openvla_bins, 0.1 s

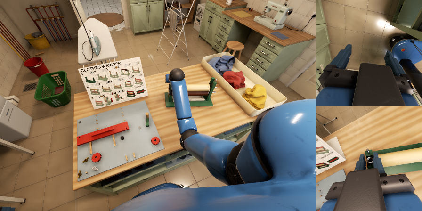R 90 -169 882, -2 -9 100, 100 -2 1, 24. L -729 505 598, 0 61 79, 94 -28 21, 94. Base. Head -21 52. Camera 1624, 0 -61 -79

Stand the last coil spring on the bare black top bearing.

128 129 122 128 128 128 86 128 128 128 128 128 128 255 128 128 128 128 128
